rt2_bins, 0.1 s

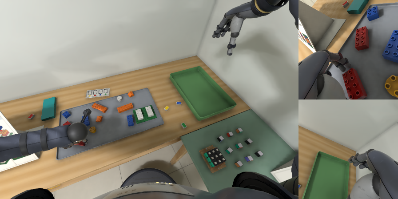R 533 -299 433, 0 0 -100, 100 0 0, 96, tips 15 -12 123, 21 106 124, 4 106 125, -13 107 122, -28 104 102. L 349 351 30, 0 0 -100, -20 -98 0, 70, tips 15 -4 124, 23 -89 125, 6 -89 125, -10 -40 66, -21 -39 59. Camera 124 -5 665, 59 -4 -81, -7 -100 0

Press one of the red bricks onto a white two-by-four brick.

0 128 128 128 128 128 128 0 128 128 128 128 128 128 128 128 128 128 128 128 128 128 128 128 128 126 128 128 128 97 128 127 128 128 130 128 128 129 128 128 128 128 128 128 128
